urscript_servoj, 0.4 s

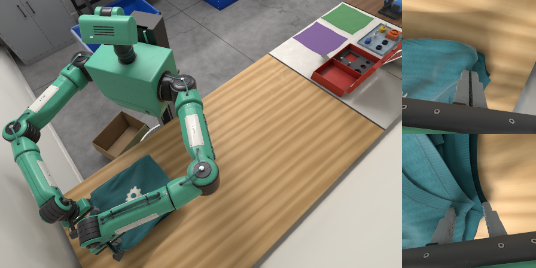R joints 88 10 -93 70 -80 86 -1, 636 37 895, -16 9 -98, 86 -47 -19, 43. L joints 97 36 -95 82 95 -89 -74, 682 217 962, 1 -1 -100, 87 -50 1, 2. Torso joints 578. Base. Camera 650 608 1900, -46 -24 -86, -36 93 -7
servoj([1.5422, 0.1658, -1.6195, 1.2298, -1.3960, 1.5087, -0.0132]) # right
rq_move(155) # right
servoj([1.6872, 0.6296, -1.6597, 1.4347, 1.6617, -1.5509, -1.2907]) # left
rq_move(250) # left
set_torso([0.578])
set_base([0.000, 0.000, 0.0000])

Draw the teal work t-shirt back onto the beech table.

servoj([1.5560, 0.1682, -1.6415, 1.2662, -1.4426, 1.4897, 0.0217]) # right
servoj([1.6872, 0.6291, -1.6599, 1.4337, 1.6617, -1.5513, -1.2911]) # left
rq_move(254) # left
